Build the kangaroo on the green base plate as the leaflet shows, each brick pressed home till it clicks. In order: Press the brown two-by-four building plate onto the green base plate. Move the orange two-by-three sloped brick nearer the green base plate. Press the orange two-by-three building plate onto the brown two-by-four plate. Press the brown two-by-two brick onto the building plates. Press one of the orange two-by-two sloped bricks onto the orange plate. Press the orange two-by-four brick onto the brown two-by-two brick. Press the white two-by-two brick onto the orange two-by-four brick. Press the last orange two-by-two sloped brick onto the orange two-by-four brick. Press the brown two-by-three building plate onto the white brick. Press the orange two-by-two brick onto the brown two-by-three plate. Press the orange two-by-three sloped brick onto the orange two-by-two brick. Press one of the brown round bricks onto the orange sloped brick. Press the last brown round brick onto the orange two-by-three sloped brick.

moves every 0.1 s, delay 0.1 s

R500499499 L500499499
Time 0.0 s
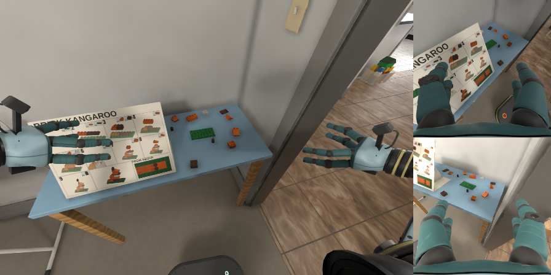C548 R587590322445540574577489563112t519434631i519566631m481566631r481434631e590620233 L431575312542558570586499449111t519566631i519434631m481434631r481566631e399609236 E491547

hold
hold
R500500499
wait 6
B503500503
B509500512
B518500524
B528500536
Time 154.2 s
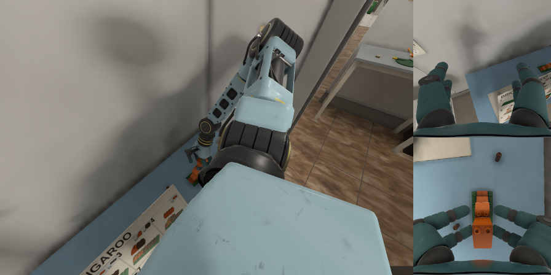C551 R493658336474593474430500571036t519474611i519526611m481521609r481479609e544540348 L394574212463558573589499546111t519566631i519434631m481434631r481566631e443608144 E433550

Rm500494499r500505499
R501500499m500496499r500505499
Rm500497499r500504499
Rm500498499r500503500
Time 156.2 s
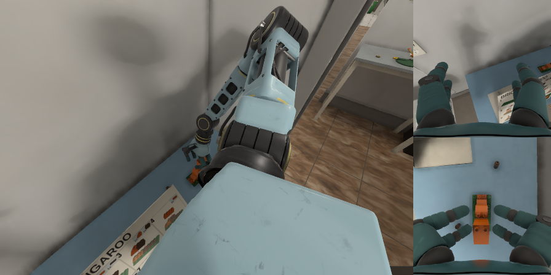C551 R489652333474593473428500569035t519474610i519525611m481525610r481475611e543536347 L395574212463558573589499547111t519566631i519434631m481434631r481566631e443608144 E433550

R459521472499488501500e490552515
R454529470499487501500
R454532472500488501500e524618490
R454532475501489501500
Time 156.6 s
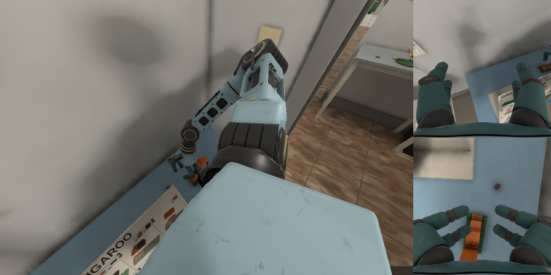C551 R474661323479592467418501557036t519474610i519526611m481526610r481474611e546563350 L395574212463558573589499547111t519566631i519434631m481434631r481566631e443608144 E433550

R455531475501489501500
R456530472500488501500
R465526476500490501500
R477520483500492501500
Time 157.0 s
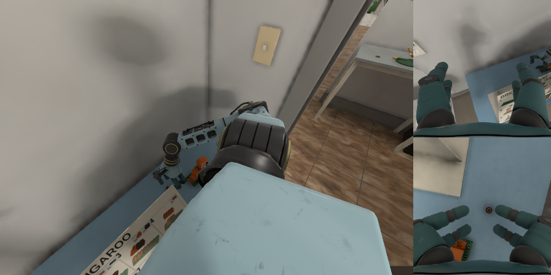C551 R459672315483592465411501546037t519474610i519526611m481526610r481474611e541595340 L395574212463558572588499547111t519566631i519434631m481434631r481566631e443608144 E433550

R489512491
hold
R499501498
hold
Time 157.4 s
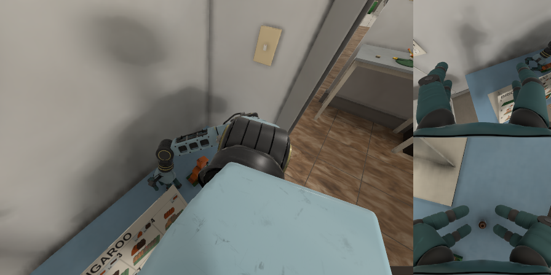C551 R456675313483592464409500542036t519474610i519526611m481526610r481474611e538599338 L395574212463558573589499546111t519566631i519434631m481434631r481566631e443608144 E433550

hold
R501505500t500502499i500498499m500498499r500502499
R501510500t500504499i500497498m500496499r500503498
R501515500t500504499
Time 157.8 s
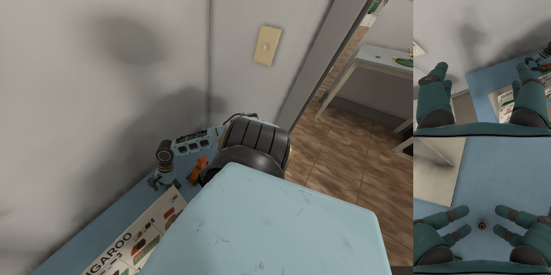C551 R456676313483592464409500542034t519476610i519525610m481525610r481475610e537600337 L395574212463558573589499546111t519566631i519434631m481434631r481566631e443608144 E433550

R501516500i500497499r500503499
R501514499501500500500t500502498i500497498m500496498r500503498
R501511499t500501500i500498500m500499500r500501500
R501507500
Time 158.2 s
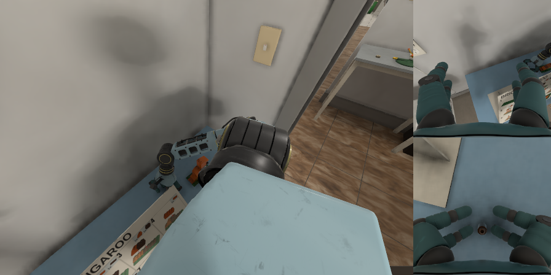C551 R456681313483592465409500542027t519479608i519522609m481521609r481478608e536602336 L395574212463558573589499546111t519566631i519434631m481434631r481566631e443608144 E433550

Rt500499501
Rm500501500
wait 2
Rt500505500i500495500m500495500r500505500
hold
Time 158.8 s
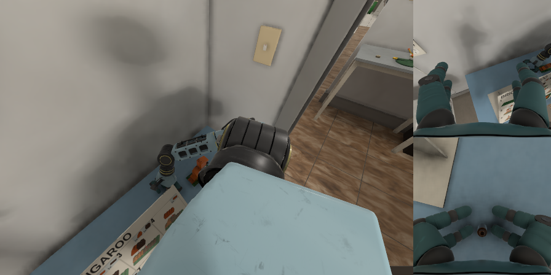C551 R456682313483592465409500542026t519479609i519521609m481521609r481478609e536602335 L395574212463558573589499546111t519566631i519434631m481434631r481566631e443608144 E433550

Rt500505500i500495500m500495500r500505500
Rt500505500i500495500m500495500r500505500
Rt500505500i500495500m500495500r500505500
Rt500502499i500498499m500498499r500502499
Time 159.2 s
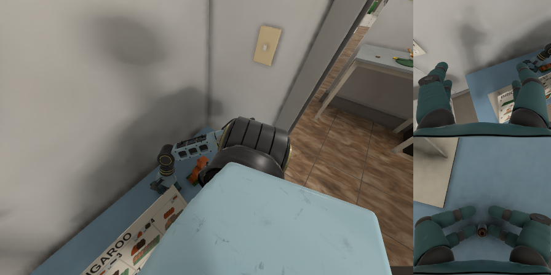C551 R456682313483592465409500542013t519486609i519515609m481515609r481485609e536602335 L395574212463558573589499546111t519566631i519434631m481434631r481566631e443608144 E433550

Rt500504497i500493496m500493496r500507496
R501499499t500506495i500490493m500489492r500510493
R501493500t500505496i500492494m500491493
R503486500500499500500t500502499i500497498m500493495r500507495
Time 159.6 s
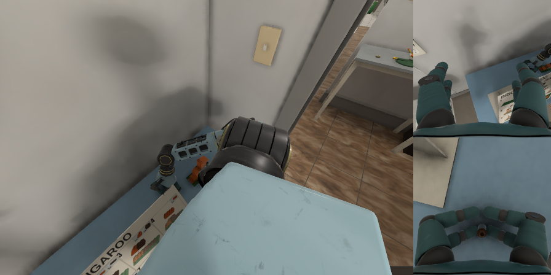C551 R456682313483592465409500542000t519491605i519506604m481513608r481486608e536602335 L395574212463558573589499546111t519566631i519434631m481434631r481566631e443608144 E433550

R508473503500495500500t500496504i500506505m500500501r500501501
R515464506500490500500m500500502r500501502
R526457512499480500500
R537455516499471499500m500498500r500503500
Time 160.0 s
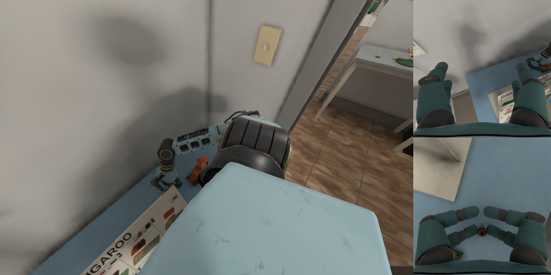C551 R461671315487592464405499532008t519488609i519511608m481515610r481486610e540594341 L395574212463558573589499546111t519566631i519434631m481434631r481566631e443608144 E433550

R544457520499464499500
R547461522499460499500m500497499
R549465522499458499500
R550469522499458499500m500496498r500503498
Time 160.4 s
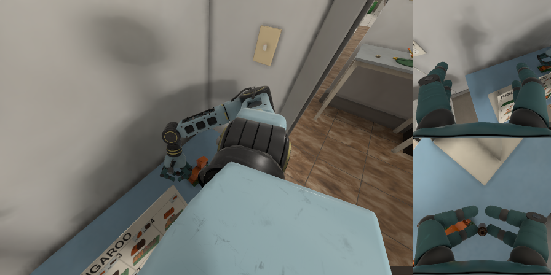C551 R477657322504592462401499488009t519487609i519512609m481514611r481486611e544575348 L395574212463558573589499546111t519566631i519434631m481434631r481566631e443608144 E433550

R551473522500458499500
R551477522500459499500
R547485520500463499500m500496497r500504497
R540493517499470499500
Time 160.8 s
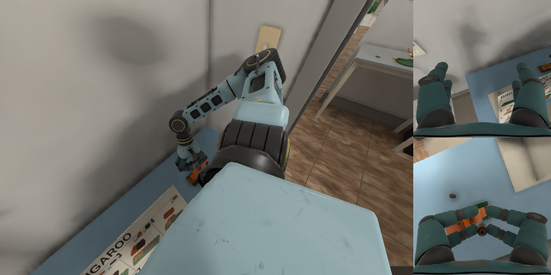C551 R494649330521593469418500443009t519487609i519512609m481514610r481486610e543552351 L395574212463558573589499546111t519566631i519434631m481434631r481566631e443608144 E433550

R528503512499481499500
R517509507500490499500m500495497r500504497
R509509503
Rm500495496
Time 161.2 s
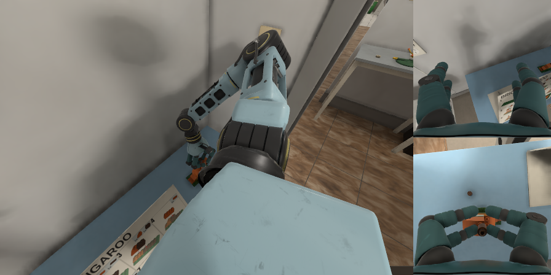C551 R501651333527592472429500430009t519487609i519512609m481514610r481486610e542548350 L395574212463558573589499546111t519566631i519434631m481434631r481566631e443608144 E433550

Rr500505497
Rm500495496
hold
hold
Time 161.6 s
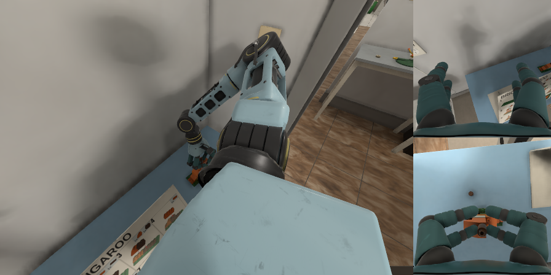C551 R502652333527592472429500430009t519487609i519512609m481514609r481486610e542548350 L395574212463558573589499546111t519566631i519434631m481434631r481566631e443608144 E433550

R500501500r500505496
R499502501501501500500m500494496
Rr500506496
R500502500
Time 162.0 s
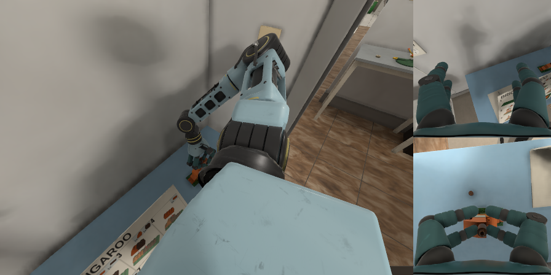C551 R501652334527592473428501430009t519487609i519512609m481513609r481486609e542549350 L395574212463558573589499546111t519566631i519434631m481434631r481566631e443608144 E433550

R501503499
R501503499
R501504499
R501505499m500494497r500506497
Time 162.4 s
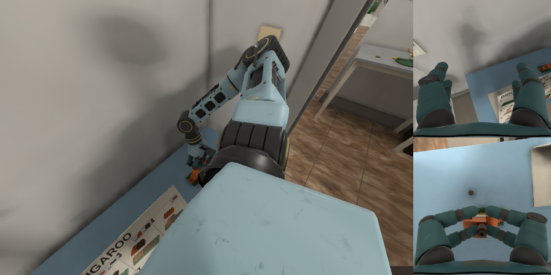C551 R501653334527592473428501430009t519487609i519512609m481513608r481487609e543550351 L395574212463558573589499546111t519566631i519434631m481434631r481566631e443608144 E433550

R501506499
R501507499m500494498
R501506499500500500500m500494498r500507497
R501503499
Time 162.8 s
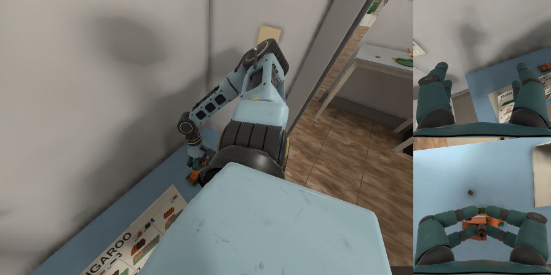C551 R501655334527593473428501430009t519487609i519512609m481513608r481486609e543552351 L394574212463558573589499546111t519566631i519434631m481434631r481566631e443608144 E433550

hold
Rm500494499r500508498
hold
Rt500494500i500507500m500501499r500501498
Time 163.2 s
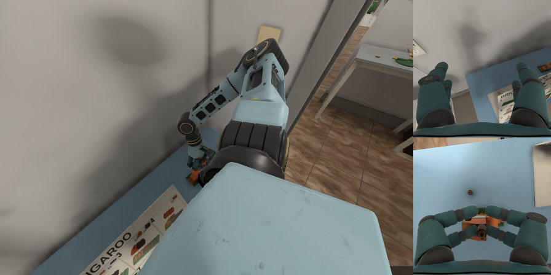C551 R501655334527593474428501430009t519487609i519512609m481513609r481487609e543552351 L394574212463558573589499546111t519566631i519434631m481434631r481566631e443608144 E433550

R501501500t500491500i500510500m500505499r500497498
R501500499500500500500t500492500m500507499r500495498
Ri500505500m500507500r500495499
R501498499m500505501r500495501
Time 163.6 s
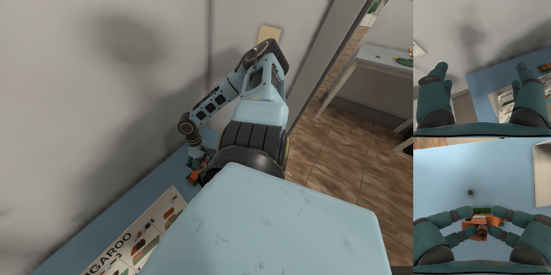C551 R501655333527593474428501431027t519479609i519521609m481519608r481482607e543551350 L395574212463558573589499546111t519566631i519434631m481434631r481566631e443608144 E433550

R501498499r500496502
hold
Rr500498501
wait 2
R501494499
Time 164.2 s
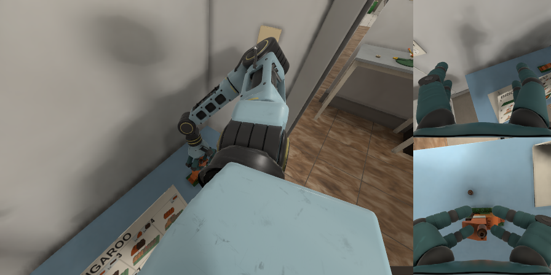C551 R501654333527593474428501431028t519478609i519522609m481521609r481478609e543551351 L395574212463558573589499546111t519566631i519434631m481434631r481566631e443608144 E433550

R502487499500499500500
R505479498500495500500
R509477497500490500500
R517486496499482499500
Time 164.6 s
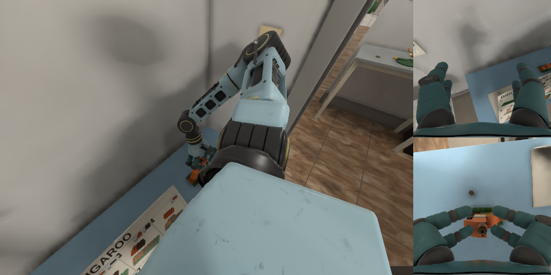C551 R502650333527593475430501428028t519478609i519522609m481521609r481478609e541543350 L395574212463558573589499547111t519566631i519434631m481434631r481566631e443608144 E433550

R524499495499474499500
R529512495499467498500
R531519495499463499500
R530523497499461499500
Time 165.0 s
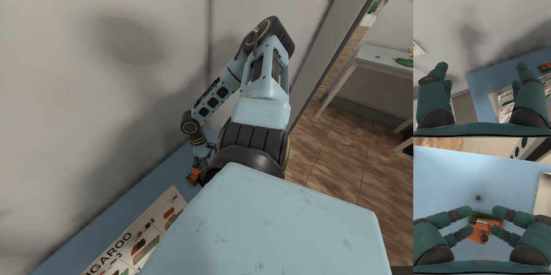C551 R510650332535592484457501410028t519478609i519522609m481521609r481478609e540542350 L395574212463558573589499546111t519566631i519434631m481434631r481566631e443608144 E433550

R528525497500460499500
R526529499500460500500
R523533500500461500500
R516538501500467500500
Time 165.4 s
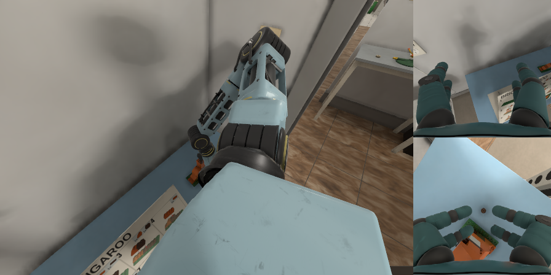C551 R520660332539592501503500400028t519478609i519522609m481521609r481478609e541550351 L395574212463558573589499546111t519566631i519434631m481434631r481566631e443608144 E433550

R509540502501473500500
R502534502501482501500
R499525502501490501500
R498514501
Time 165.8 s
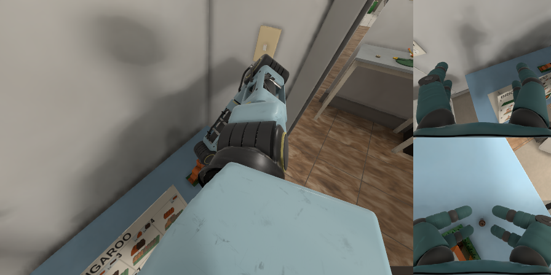C551 R523672333537592513533499406028t519478609i519522609m481521609r481478609e547565349 L395574212463558573589499546111t519566631i519434631m481434631r481566631e443608144 E433550

R499506500501498500500
hold
hold
hold
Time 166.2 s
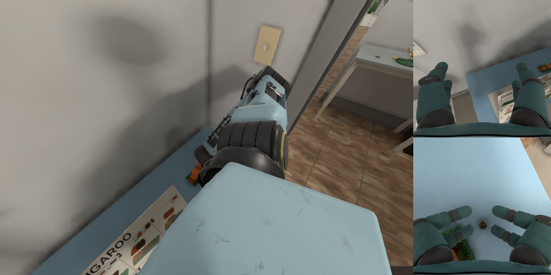C551 R522675333537592514536500407028t519478609i519522609m481521609r481478609e548567348 L394574212463558573589499546111t519566631i519434631m481434631r481566631e443608144 E433550

R501505499
R501510499
R501515499
R501516499
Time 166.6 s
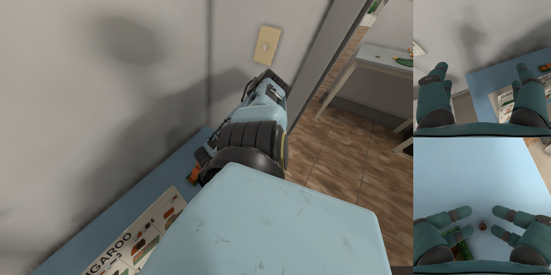C551 R523678333537592514536500407028t519478609i519522609m481521609r481478609e549571347 L395574212463558573589499546111t519566631i519434631m481434631r481566631e443608144 E433550

R501515500
R500511500
R500506500
R500503499
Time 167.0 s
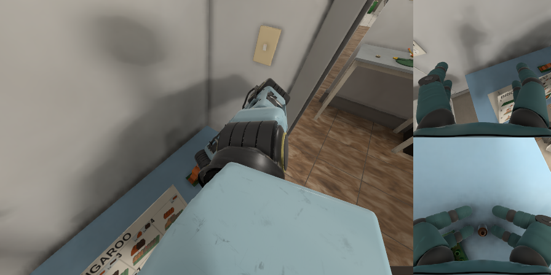C551 R522682333537592514536500407028t519478609i519522609m481521609r481478609e551576345 L394574212463558573589499546111t519566631i519434631m481434631r481566631e443608144 E433550

hold
hold
hold
R501499500t500505500i500495500m500495500r500505500
hold
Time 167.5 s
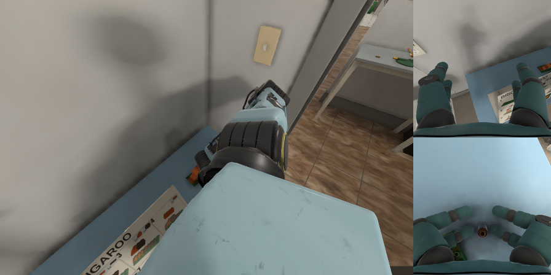C551 R522683333537592514536500407026t519479609i519521609m481521609r481479609e551576345 L394574212463558573589499546111t519566631i519434631m481434631r481566631e443608144 E433550

Rt500505500i500495500m500495500r500505500
Rt500505500i500495500m500495500r500505500
Rt500504500i500495500m500495500r500505500
Rt500502499i500497499m500498499r500503499
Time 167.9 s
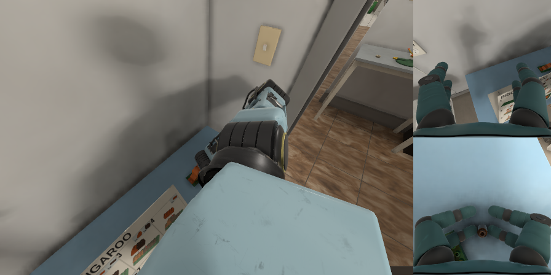C551 R523682333537592514536500407013t519486609i519515609m481515609r481485609e551576345 L394574212463558573589499546111t519566631i519434631m481434631r481566631e443608144 E433550

Rt500504497i500493496m500493496r500507496
R501499499t500506495i500490493m500490492r500511492
R504495499i500492494m500491493r500509493
R507489498500501501500t500502499i500497498m500493495r500507495
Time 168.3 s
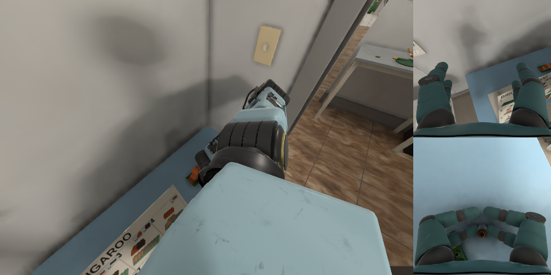C551 R523682333537592514536500407000t519491605i519506604m481513608r481487608e550575345 L394574212463558573589499546111t519566631i519434631m481434631r481566631e443608144 E433550

R511477496500504501500t500496504i500506505m500500501r500500501
R512466495499509501500i500507506m500499502r500501502
R506456495499518502500m500499502
R496450497499527502500
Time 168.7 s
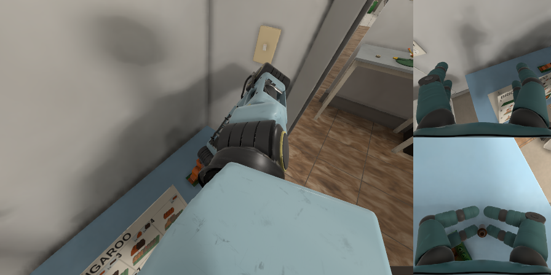C551 R526672332536593511527501404008t519488609i519512608m481514610r481486610e545559350 L394574212463558573589499547111t519566631i519434631m481434631r481566631e443608144 E433550

R484449501499534502500i500501501m500498500
R475450506499538502500m500497499
R467453509499540501500r500503498
R462456511499540500500m500497498
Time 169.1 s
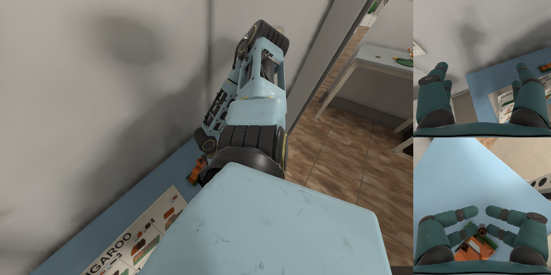C551 R519655333535594495485501401009t519487609i519513609m481514611r481486611e537538349 L395574212463558573589499547111t519566631i519434631m481434631r481566631e443608144 E433550

R458462511499540499500m500497498
R456469509498538498500
R460483506497533498500m500496497r500504497e503514504
R468496504497527498500
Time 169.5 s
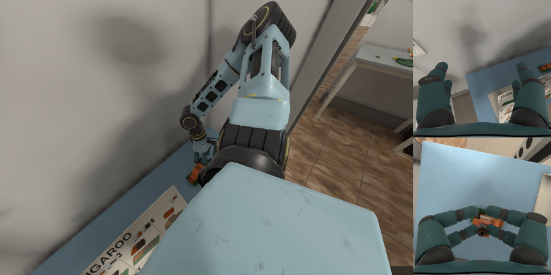C551 R504643336531593479443501418009t519487609i519513609m481514610r481486610e538536349 L395574212463558573589499546111t519566631i519434631m481434631r481566631e443608144 E433550

R480508502498519499500
R490513500499512500500m500496497r500504497
R496510500500506501500
R499505499
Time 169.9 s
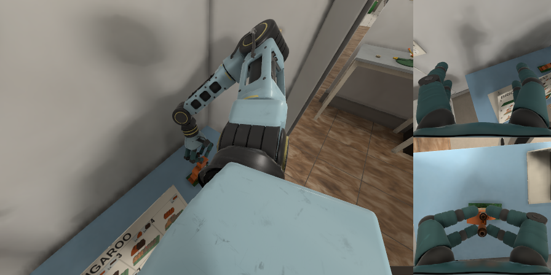C551 R499647337528592472429500429009t519487609i519513609m481514610r481486610e539543350 L395574212463558573589499546111t519566631i519434631m481434631r481566631e443608144 E433550

Rm500495497r500505497
hold
hold
R501505499500501501500m500495496
R501510499500501502500r500505496
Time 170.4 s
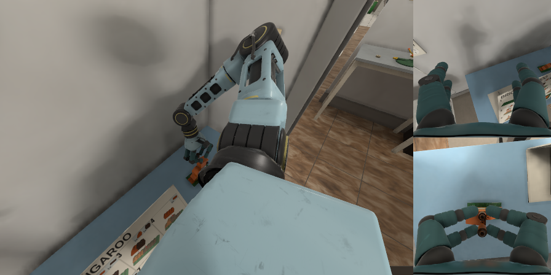C551 R498647337527592472429499430009t519487609i519513609m481514610r481486610e539544350 L395574212463558573589499546111t519566631i519434631m481434631r481566631e443608144 E433550

R501512498
R501511498
R501508498500500501500m500495497r500506497
R502506499m500494497r500506497
